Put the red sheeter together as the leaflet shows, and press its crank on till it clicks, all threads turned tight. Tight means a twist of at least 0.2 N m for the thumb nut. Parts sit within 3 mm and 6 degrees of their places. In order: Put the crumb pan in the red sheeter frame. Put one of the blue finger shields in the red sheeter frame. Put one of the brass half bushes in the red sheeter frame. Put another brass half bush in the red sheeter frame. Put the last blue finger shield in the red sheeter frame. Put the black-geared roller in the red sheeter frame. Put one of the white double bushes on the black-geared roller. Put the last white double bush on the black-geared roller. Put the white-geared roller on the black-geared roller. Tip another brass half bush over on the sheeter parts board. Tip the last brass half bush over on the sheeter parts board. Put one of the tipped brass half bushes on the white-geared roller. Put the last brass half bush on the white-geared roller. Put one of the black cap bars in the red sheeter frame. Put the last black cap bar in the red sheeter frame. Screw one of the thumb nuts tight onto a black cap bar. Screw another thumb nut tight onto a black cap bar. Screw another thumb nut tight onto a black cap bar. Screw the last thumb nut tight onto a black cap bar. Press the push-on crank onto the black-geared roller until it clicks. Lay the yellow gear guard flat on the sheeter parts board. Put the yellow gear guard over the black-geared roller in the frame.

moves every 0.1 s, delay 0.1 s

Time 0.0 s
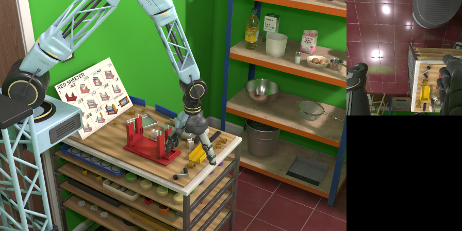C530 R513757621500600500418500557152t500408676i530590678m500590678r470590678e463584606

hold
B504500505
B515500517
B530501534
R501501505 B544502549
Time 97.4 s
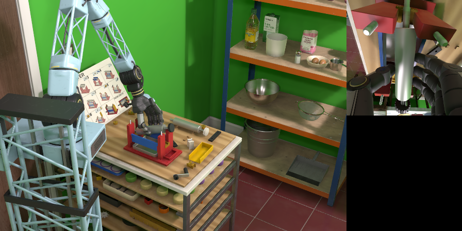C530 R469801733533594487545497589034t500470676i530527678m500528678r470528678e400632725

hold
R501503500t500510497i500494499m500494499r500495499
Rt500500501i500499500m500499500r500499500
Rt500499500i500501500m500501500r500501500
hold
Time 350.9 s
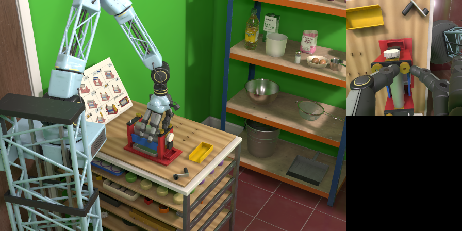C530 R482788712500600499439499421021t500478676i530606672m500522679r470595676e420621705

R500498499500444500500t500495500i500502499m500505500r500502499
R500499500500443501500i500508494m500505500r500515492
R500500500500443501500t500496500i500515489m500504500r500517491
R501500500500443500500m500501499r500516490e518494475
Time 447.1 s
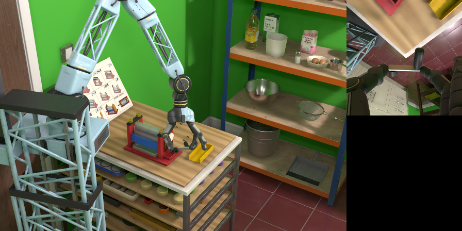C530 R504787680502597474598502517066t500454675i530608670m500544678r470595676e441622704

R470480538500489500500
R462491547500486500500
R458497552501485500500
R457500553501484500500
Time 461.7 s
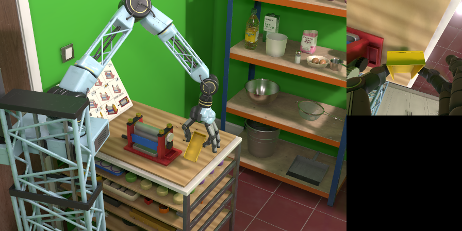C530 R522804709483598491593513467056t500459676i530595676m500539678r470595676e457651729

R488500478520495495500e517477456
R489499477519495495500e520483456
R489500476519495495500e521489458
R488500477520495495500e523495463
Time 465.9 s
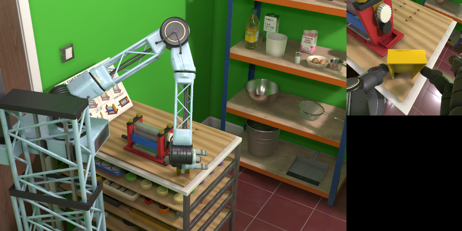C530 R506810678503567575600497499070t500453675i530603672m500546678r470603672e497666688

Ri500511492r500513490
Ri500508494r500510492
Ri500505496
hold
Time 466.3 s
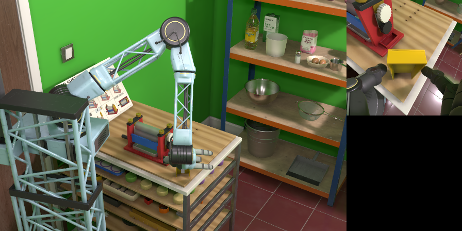C530 R506810678503567575600497499075t500450675i530622660m500548678r470621660e497666688

hold
Rr500501499
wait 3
Re500498496
Re500491485
Re500486475
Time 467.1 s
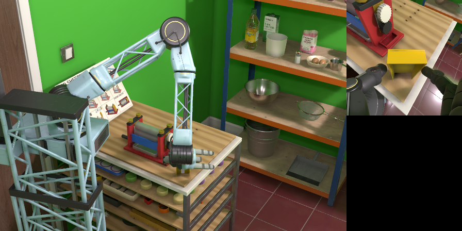C530 R506810678503567575600497499075t500450675i530625657m500548678r470625657e497666687

Re499484471
Re499485471
Re498486471
Re498487472
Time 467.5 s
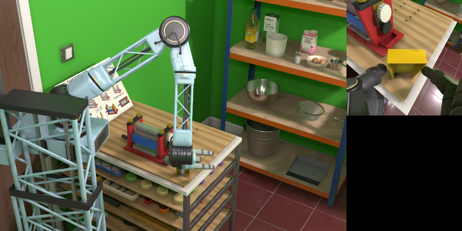C530 R506810679503566575600497499075t500450675i530625657m500548678r470625657e497660677

Re497488472
Re497489472
R500500499e497490472
Re497491472
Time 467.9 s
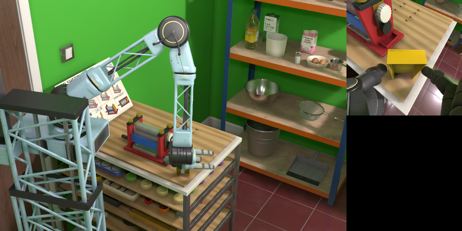C530 R506810679503566575600497499075t500450675i530625657m500548678r470625657e496655665

Re497491472
Re496492472
Re496493474
hold
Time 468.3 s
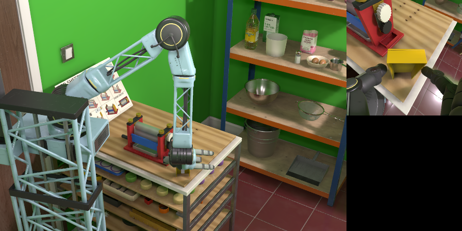C530 R506810678503567575600497499075t500450675i530625657m500548678r470625657e495652654

hold
hold
hold
hold
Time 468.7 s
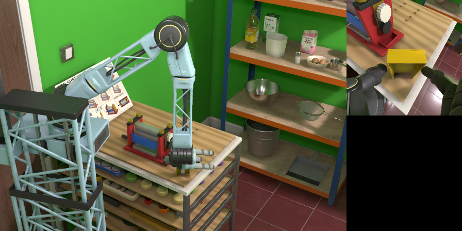C530 R506810678503567575600497499075t500450675i530625657m500548678r470625657e495651650

R499495495t500498500m500501500
R499489489
R499482484498500500500
R499477484495500500500
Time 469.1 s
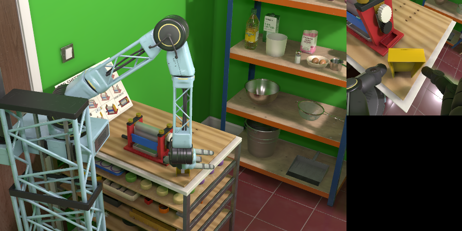C530 R506808676503567575600497499076t500449675i530625657m500549678r470625657e494649649

R500474491488500500500
R499473499483499500500
R499475507479499501500e450454534
R499481512477499501500e449458527
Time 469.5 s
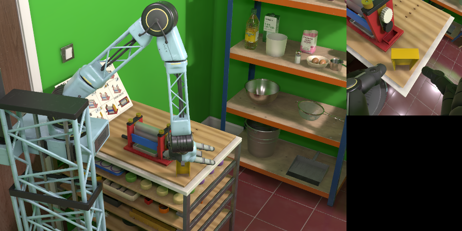C530 R506799672503576565600496500077t500449675i530625657m500549678r470625657e482636655

R501485514475498501500e451464523
R501487514476498500500e457472523
R502491513479499500500e469482524
R501496510483499500500e479490525
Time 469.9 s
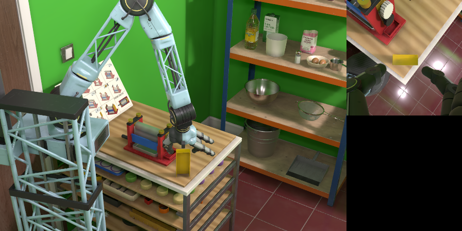C530 R506792676502593538600497502077t500449675i530625657m500549678r470625657e463621665

R501499509486499500500e485496527
R500499508487499500500e487499531
R500499509487499500500e487500535
R500499509486499500500e487503538
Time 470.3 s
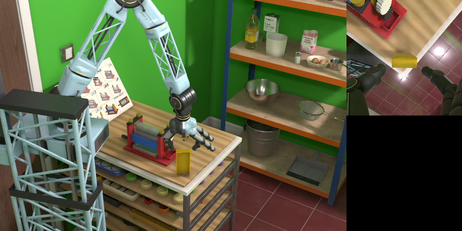C530 R506791679502598518600498504077t500449675i530625657m500549678r470625657e456618675

R501500509486499501500e486505541
R500500509486499501500e486508543
R500500508486499500500e486509542
R501500505490500500500
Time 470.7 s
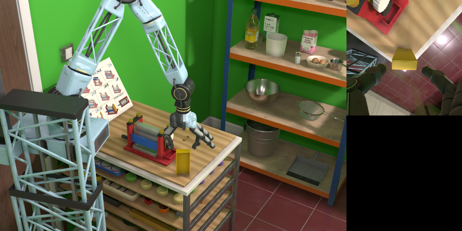C530 R506791682501600500600499505077t500449675i530625657m500549678r470625657e450620690

R500500502
R500500499499500500500
hold
hold
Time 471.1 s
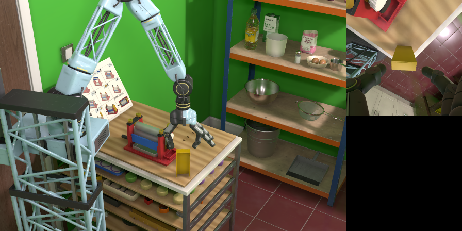C530 R506791683501600491600499505077t500449675i530625657m500549678r470625657e448622697

hold
R500510500
R500519499
R501522499
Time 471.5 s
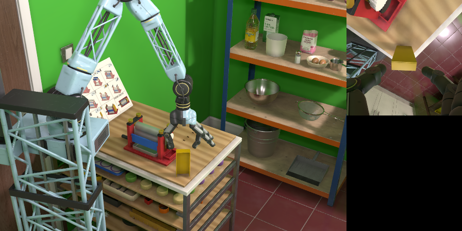C530 R506792683501600491600499505077t500449675i530625657m500549678r470625657e449622698

R501517499
R500510500
hold
hold
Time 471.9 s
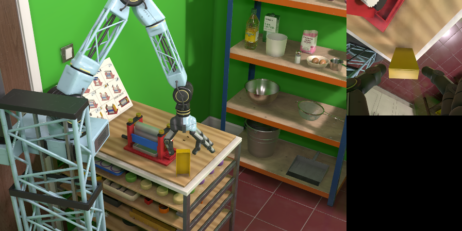C530 R506799683501600491600499505077t500449675i530625657m500549678r470625657e455627699

hold
Rt500502500m500498500
Rt500506500m500495500
Rt500509500m500491500
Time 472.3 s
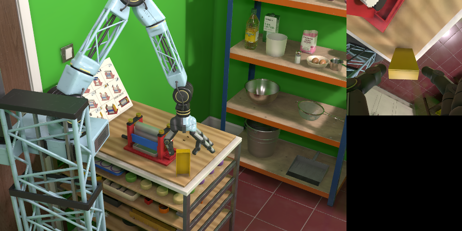C530 R507799683501600491600499505076t500449675i530625657m500548678r470625657e455627698

Rt500511500m500489500
Rt500502500m500497500
Rt500508499i500497502m500488498r500495504
Rt500515497i500494505m500477495r500493506
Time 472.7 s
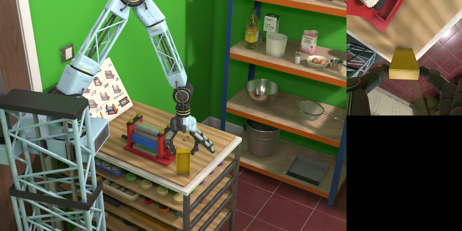C530 R507799683501600491600499505060t500457676i530624657m500540678r470625657e455627698

Rt500520496i500492506m500471492r500493506
Ri500492506r500492506
Rt500521495i500492506m500471492r500492506
Ri500492505r500492506
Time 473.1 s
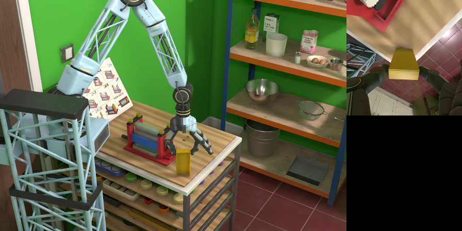C530 R507799683501600491600499505056t500459675i530615664m500538677r470615664e455627698

Ri500492505r500492505
Ri500492505r500492505
Ri500492505r500492505
R499496500501501500500i500492505r500492505
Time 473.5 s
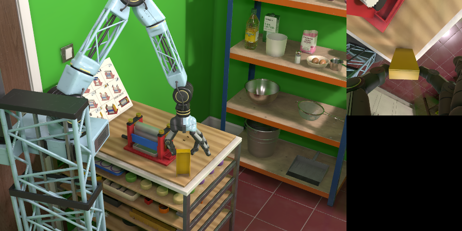C530 R507799683501600491600499505056t500459675i530606670m500538677r470606671e455627698

R499491501501502500500i500491504
R499485502501506500500
R499483505501513500500i500495502r500499500
R499484508502522500500
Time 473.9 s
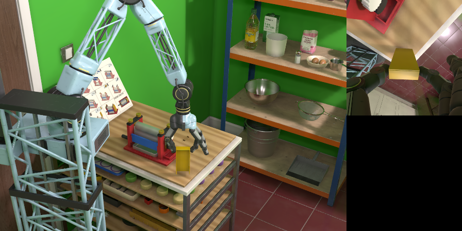C530 R506795684501600493600499500056t500459675i530596675m500538677r470599675e452625698

R498488511503531501500
R498492513504537501500r500497501
R498496514504539502500
R497498514503540502500
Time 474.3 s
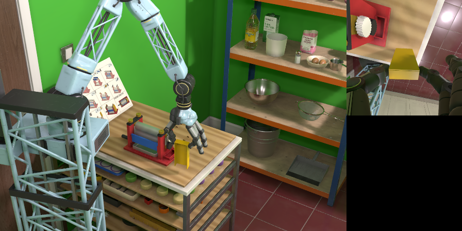C530 R505791688498600497590501456056t500459675i530595676m500538677r470598675e447623701

R497499514502540503500r500498501
R497499515502540504500
R497500515502540505500
R498500514502540505500
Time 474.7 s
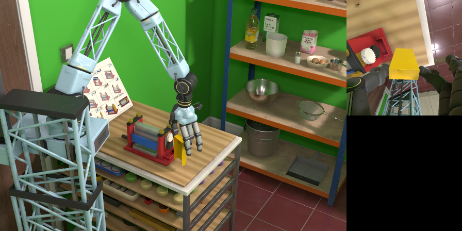C530 R504790694493600503552506415056t500459675i530595676m500538677r470595676e445626707

R497500514501540505500
R497500514501540506500
R497500514500540507500e497511518
R497500514500538508500e497511519
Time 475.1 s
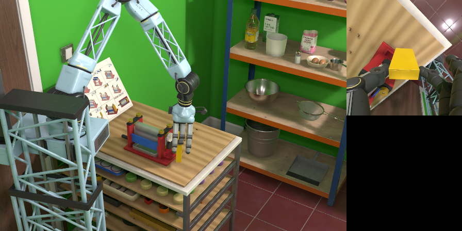C530 R503790700489599510498510400056t500459675i530595676m500538677r470595676e444629713

R495500515500536507500
R492500515500530506500
R488500515499523505500
R486499514499514504500
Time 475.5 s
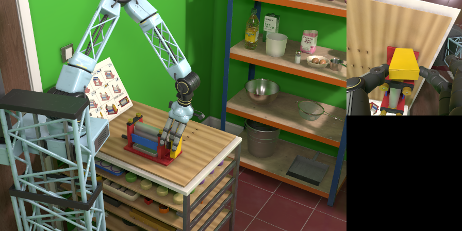C530 R500790706485598515452506412056t500459675i530595676m500538677r470595676e442632719

R485500513500506502500
R488500508
R494500503
R499499501500500500500
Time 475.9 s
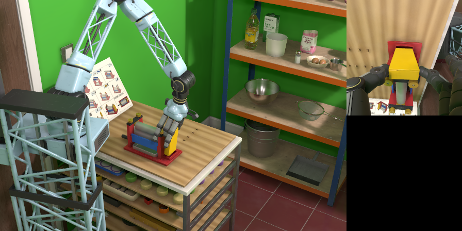C530 R495790710484597516444505417056t500459675i530595676m500538677r470595676e438632721

hold
hold
R500501500500500499500
R500503500499500498500
R500503500
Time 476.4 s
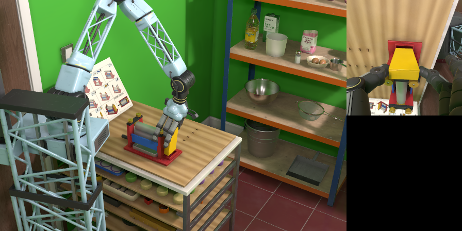C530 R495790711485598516444505417056t500459675i530595676m500538677r470595676e438632721

R500503500
R500502500
R500502499
R500501497
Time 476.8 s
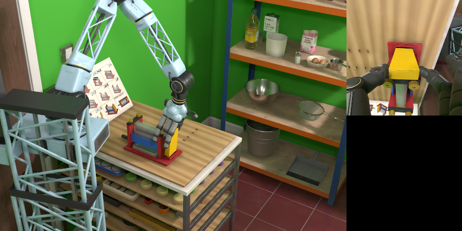C530 R495792711486598515444505417056t500459675i530595676m500538677r470595676e438632722

R500501495
R499501499498500498500
R497501505495500497500
R494502510493500496500
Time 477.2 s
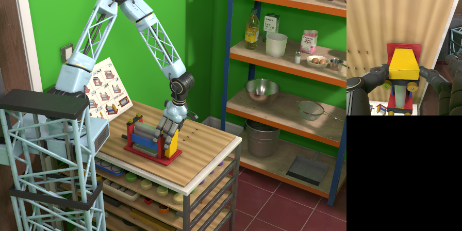C530 R495792710487598515444505417056t500459675i530595676m500538677r470595676e438632722

R494503510492500496500
R496503508494500497500
R497502506496499498500
R499501504
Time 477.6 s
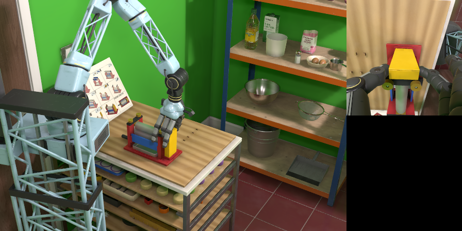C530 R493793713492600506444500417056t500459675i530595676m500538677r470595676e430633728

R500501502499500499500
R500500500
hold
hold
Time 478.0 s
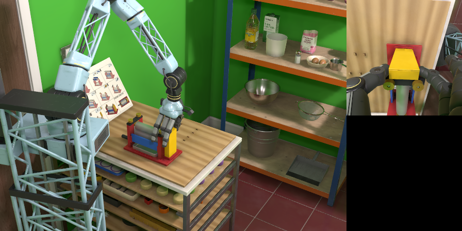C530 R493794714493600504445499417056t500459675i530595676m500538677r470595676e428634729

R500504500
R500508500
R500507500
hold
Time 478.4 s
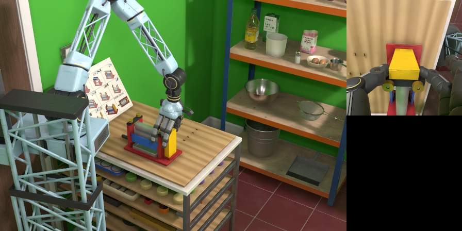C530 R493795714493600504445499417056t500459675i530595676m500538677r470595676e429635730

hold
R500501500t500515497m500477495
Rt500505499m500492499
Rt500499500m500500501
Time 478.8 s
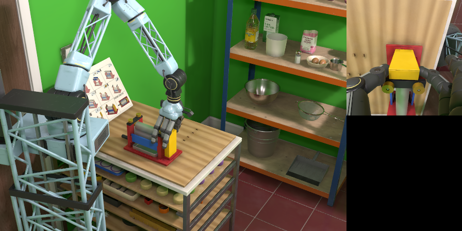C530 R493796714493600504445499417056t500459675i530595676m500538677r470595676e429635730

Rm500501500
hold
Rt500499500m500500499
Rt500497500m500502500
Rt500493500i500510495m500507500r500510495
Rt500489500i500517491m500510500r500517491
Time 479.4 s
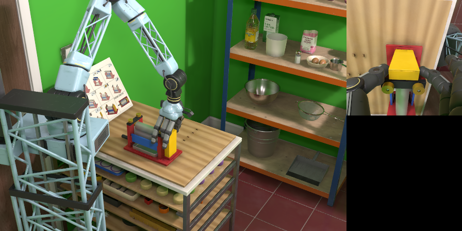C530 R493796714493600504445500417061t500456675i530595676m500541678r470595676e430635730

Rt500493500i500517490m500507500r500520488
Ri500516489r500516489
Ri500513490r500512490
Ri500510493r500509492
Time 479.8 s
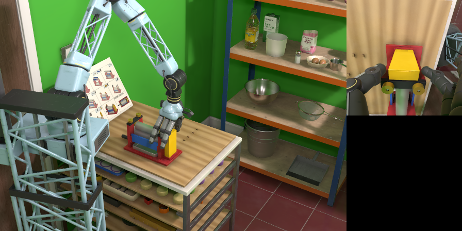C530 R493796714493600504445500417077t500448675i530613666m500549678r470615665e430635730

Ri500506495r500506495
Ri500503497r500504497
Ri500501499
Ri500505496
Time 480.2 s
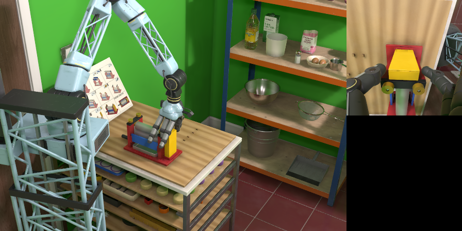C530 R493796714493600504445500417077t500448675i530621660m500549678r470624657e430635730

Ri500505496
R500495500t500497500m500504500
R500487500t500494500m500507500
R499476500500498500500t500491500m500510500
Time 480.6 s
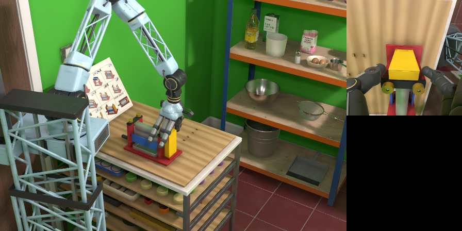C530 R493796714493600504445500417078t500448675i530624657m500550678r470625657e429635730

R498467501500496500500t500491500m500509500
R496462503500490500500e472479485
R492461506500483499500e470476480
R488462509501473498500e471473472
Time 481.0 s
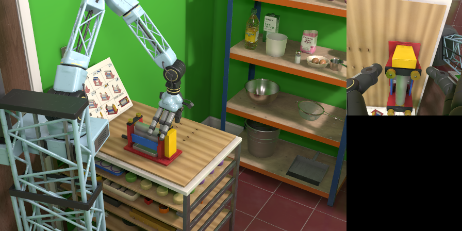C530 R492784715493600504450500413097t500439675i530623658m500560678r470625657e421628725

R484463512502465498500e472470464
R482464513502461498500e474471461
R482464515501459499500e477473458
R482465515501459499500e480476457
